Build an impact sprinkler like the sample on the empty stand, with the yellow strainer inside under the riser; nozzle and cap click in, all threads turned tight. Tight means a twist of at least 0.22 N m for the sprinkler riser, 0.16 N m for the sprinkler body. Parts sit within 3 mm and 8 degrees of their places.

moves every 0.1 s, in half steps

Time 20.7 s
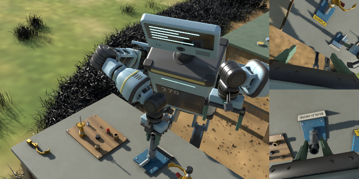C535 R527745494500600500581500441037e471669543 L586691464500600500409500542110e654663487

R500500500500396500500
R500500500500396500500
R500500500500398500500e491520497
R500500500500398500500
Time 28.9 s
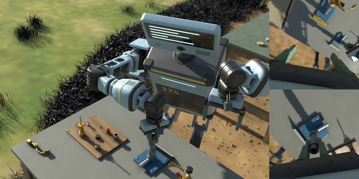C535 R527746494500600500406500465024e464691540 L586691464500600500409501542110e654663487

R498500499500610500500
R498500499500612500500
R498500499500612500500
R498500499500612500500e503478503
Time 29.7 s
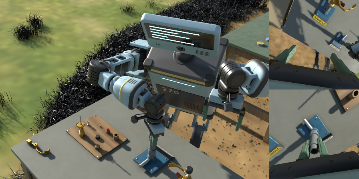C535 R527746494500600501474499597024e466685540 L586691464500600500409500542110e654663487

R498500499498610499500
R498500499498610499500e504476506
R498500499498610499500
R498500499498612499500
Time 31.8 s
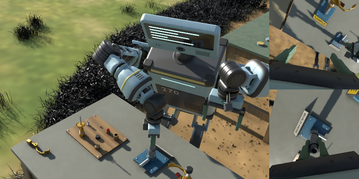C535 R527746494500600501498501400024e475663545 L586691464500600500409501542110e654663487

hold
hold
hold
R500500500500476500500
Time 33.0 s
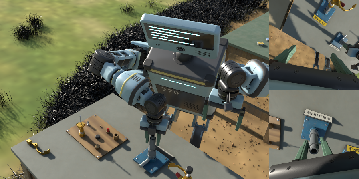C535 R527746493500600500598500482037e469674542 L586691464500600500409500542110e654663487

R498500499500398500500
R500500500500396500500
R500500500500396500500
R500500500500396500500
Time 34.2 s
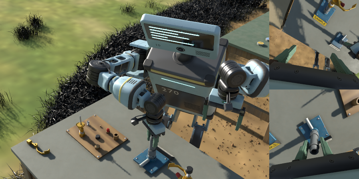C535 R527746494500600500444500583037e465686540 L586691464500600500409500542110e654663487

R500500500500396500500e499512497
R500502500502396501500
R500500500502396501500
R500500500500396500500
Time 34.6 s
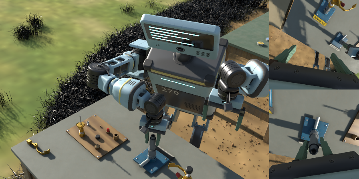C535 R527746494500600500402500519037e465689540 L586691464500600500409500542110e654663487

R500500500500396500500e498508499
R500500500499396502500
R500500500499396502500
R500502500500420500463
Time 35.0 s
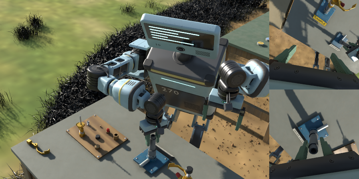C535 R527746494500600500417500444037e464692540 L586691464500600500409501542110e654663487

R500500500500462500500
hold
R499500497499500502500
hold
hold
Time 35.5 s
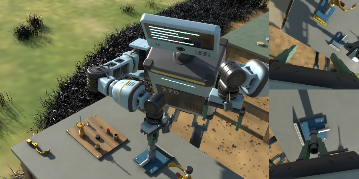C535 R527746494500600500428500430024e464692540 L586691465500600500409501542110e654663487

R499500497499526502500
R499500497500568500500e500488500
R499500497500600500500
R499500497500610500500
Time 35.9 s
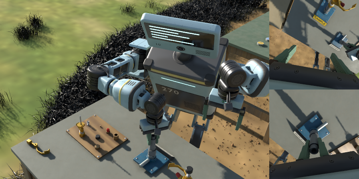C535 R527746494500600500406500467024e464691540 L586691465500600500409500542110e654663487

R499500497500612500500e501486503
R499500497500612500500
R499500497500612500500
R499500497498612499500e500482504
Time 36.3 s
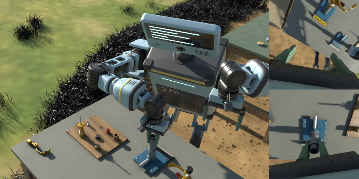C535 R527746494500600500417499555024e465688540 L586691465500600500409500542110e654663487

R499500497498612499500
R499500497498612499500
R499500497498612499500e502478505
R499500497498612499500
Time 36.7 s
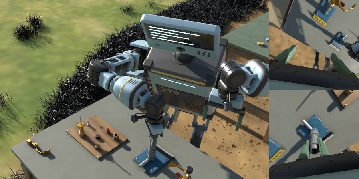C535 R527746494499600501484499599024e466684540 L586691464500600500409500542110e654663487

R498500499498612499500
R498500499498612499500
R498500499498612499500e504476506
R498500499498610499500
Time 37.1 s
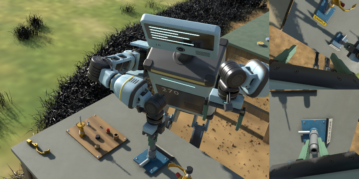C535 R527747494500600501563499578024e467681541 L586691464500600500409500542110e654663487

R498500499498610499500
R498500499498610499500
R498500499497610501500
R498500499497610501500e508472507
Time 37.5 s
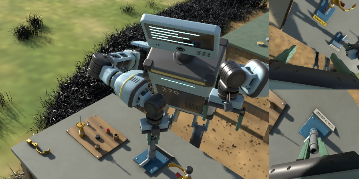C535 R527747494500600501600500506024e468677542 L586691464500600500409501542110e654663487

R498500499497610501500
R498500499497610501500
R498500499497608501500
R500500500497608501500e517468506
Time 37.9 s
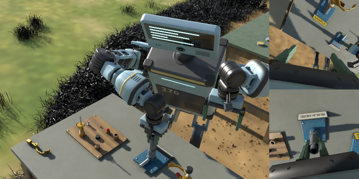C535 R527747494501600501579500439024e470672543 L586691464500600500409501542110e654663487

R500500500497598501500
R500500500497574501500
R500500500499546502500
R500500500499522502500
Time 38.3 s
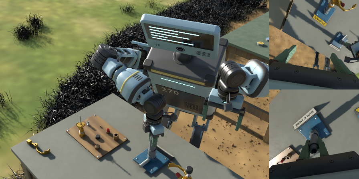C535 R527747494500600501534500406024e473667544 L586691464500600500409501542110e654663487

hold
hold
R500500500500506500521
hold
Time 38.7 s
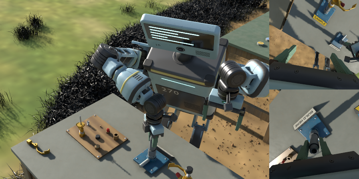C535 R527747494500600501532501405040e473667544 L586691464500600500409500542110e654663487

hold
hold
hold
hold
R500476500
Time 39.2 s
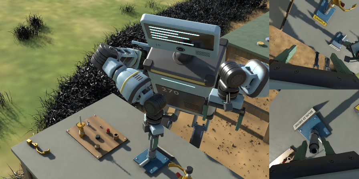C535 R527746494500600501531501405045e473667544 L586691464500600500409501542110e654663487

R500454500
R500444500
R499446502500498500500
R487454506500490500500
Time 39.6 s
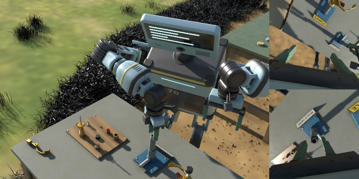C535 R527734494500600500533500406045e473663547 L586691464500600500409500542110e654663487

R470464512500478500503
R439480526500458500500
R413492540499440502500e427510554
R400502546500432500500e419518564
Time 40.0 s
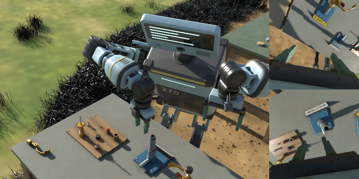C535 R512730500500600500564500423048e462663555 L586691464500600500409500542110e654663487

R400508546500430500503
R400512546499430502500
R400510544501430503500
R400510546502428501500
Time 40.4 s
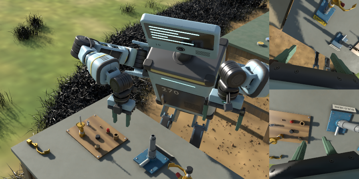C535 R490733510500600500594500466051e445670570 L586691464500600500409500542110e654663487

R400510546502428501504e447536579
R400510546499430502500e457532580
R400510544499430502500e462536580
R400510544502430501500e468540575
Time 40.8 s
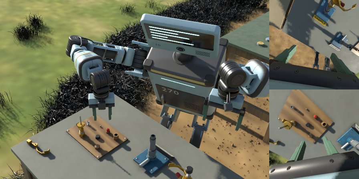C535 R470735519500600500599500512055e434679588 L586691464500600500409500542110e654663487

R400508544502430501504e474538576
R402510545501430503500e481532574
R407510542499434502500
R426506532500446500500
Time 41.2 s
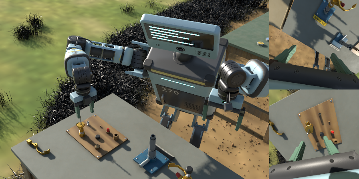C535 R447737529500600500578500563059e430686604 L586691464500600500409500542110e654663487

R449504522502462501500
R475502510501480503500
hold
R500500500500500500500
hold
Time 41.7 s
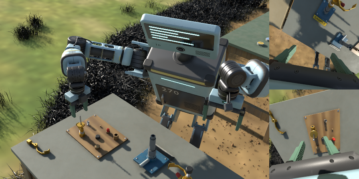C535 R442737531500600500569500573059e429689608 L586691464500600500409500542110e654663487

R500504500
R501518498500502500500
R501536496500504500500
R501556496500506500500
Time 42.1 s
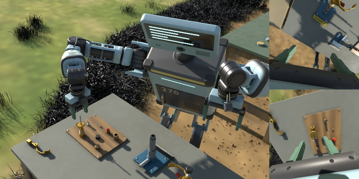C535 R442741531500600500570500572059e429690607 L586691464500600500409500542110e654663487

R501566496
R501560498500502500500
R501550498
R500538500e500506496
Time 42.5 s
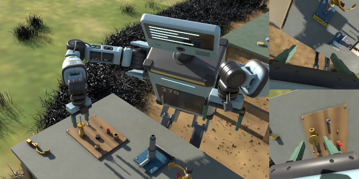C535 R442754530500600500571500570059e428694607 L586691464500600500409501542110e654663487

R500526500
R500512500
R500506500
hold
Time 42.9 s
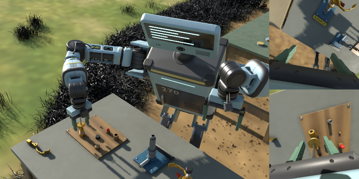C535 R442758531500600500571500570059e428695606 L586691464500600500409501542110e654663487

R500500500500500500460
R500498500500500500460
R500498500500500500460
R500500500500500500464
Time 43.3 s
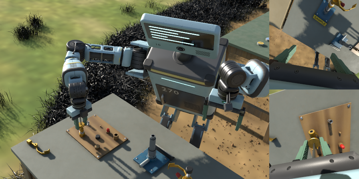C535 R442758530500600500571500570035e428695606 L586691464500600500409501542110e654663487

hold
hold
R500476500
R505450498500502500500
R528430487500514500500
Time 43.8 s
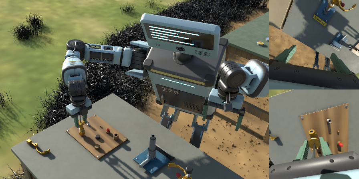C535 R442753530500600500572500569035e429693607 L586691464500600500409501542110e654663487

R556422476500526500500e508460467
R576426467500536500500e512454449
R587434462500542500500e516450444
R589440461500544500500
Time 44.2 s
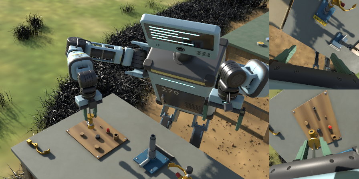C535 R458737524500600500587500549035e431684597 L586691464500600500409501542110e654663487

R591444461500544500500
R593446458498544499500
R595450456498544499500e540448432
R597456457501546498500e549446431
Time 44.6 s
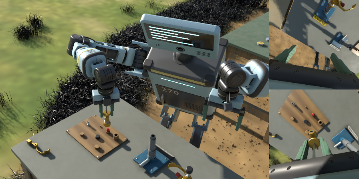C535 R478725515500600500598500518035e439673582 L586691464500600500409501542110e654663487

R597462457500546500500e551462427
R600468456500546500500e552476423
R600472456498544499500
R602478455498544499500
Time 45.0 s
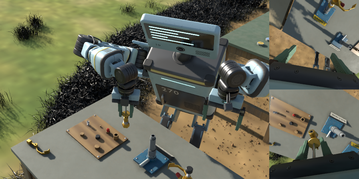C535 R500718505500600500599500484035e451666565 L586691464500600500409501542110e654663487

R602482455500544500500
R597486457501542498500
R587492460499538497500
R566502471498528499500
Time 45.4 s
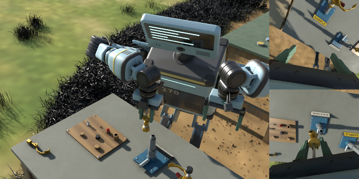C535 R521716496500600500589500454035e467661552 L586691464500600500409501542110e654663487

R541510481500518500500
R518508492500510500500
R505502498
Re503494503
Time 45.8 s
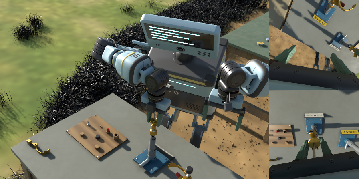C535 R527717493500600500584500446035e472661548 L586691464500600500409501542110e654663487

hold
hold
R499506502
R497514501500498500500
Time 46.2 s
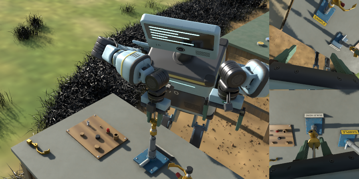C535 R527717493500600500584500446035e472660549 L586691464500600500409500542110e654663487

R497516501500488500500
R500512500500470500500
R500508500500438500500
R500506500500408500500
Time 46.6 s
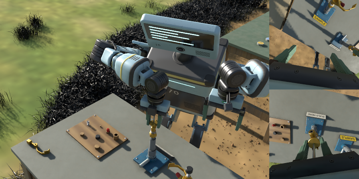C535 R527721494500600500595500469035e471663547 L586691464500600500409500542110e654663487

R500504500500394500500e491524490
R500504500500390500500
R500502500500392500500
R500502500500402500500
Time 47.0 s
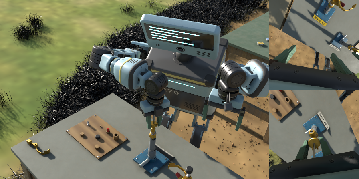C535 R527722494500600500588500548035e469670545 L586691464500600500409500542110e654663487

R500502500500436500500
R500502500500470500500
R500504500500488500500
R500508500
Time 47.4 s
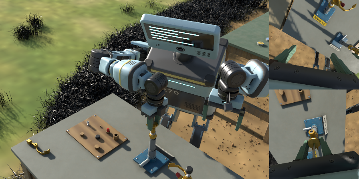C535 R527722494501600500568500573035e468673544 L586691464500600500409500542110e654663487

hold
hold
hold
R498502499501546503500e504484506
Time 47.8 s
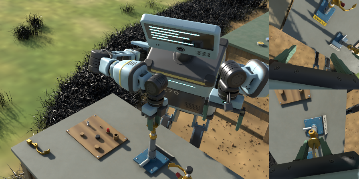C535 R527723493501600500571500570035e468673544 L586691464500600500409500542110e654663487

R497502501502594501500
R497502501500612500500
R497502501500612500500e509472510
R499502502500612500500
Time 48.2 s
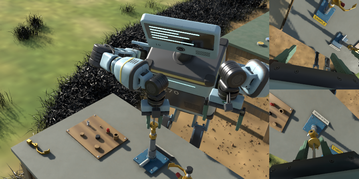C535 R527723493500600500600500496035e469667546 L586691464500600500409500542110e654663487

R499502502500612500500
R499502502501610498500e513472511
R499502502501610498500
R499502502500612500500
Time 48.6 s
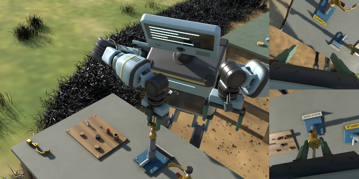C535 R527723493500600500565501424035e472661548 L586691464500600500409500542110e654663487

R499502502498612499500
R499502502498612499500e518466515
R499502502498604499500
R499502502498566499500
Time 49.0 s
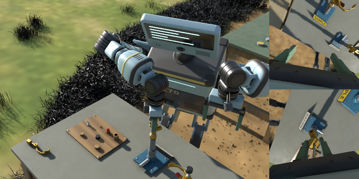C535 R527723493500600501493501400035e476655551 L586691464500600500409500542110e654663487

hold
hold
hold
R500504500498500499515
hold
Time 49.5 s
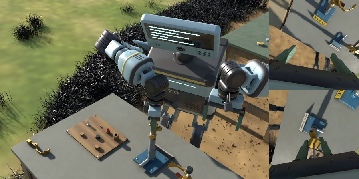C535 R527723493500600501489501401036e477654551 L586691464500600500409500542110e654663487

hold
R500500500
R502500501500478500534e486520493
R502500501500436500500e468554477
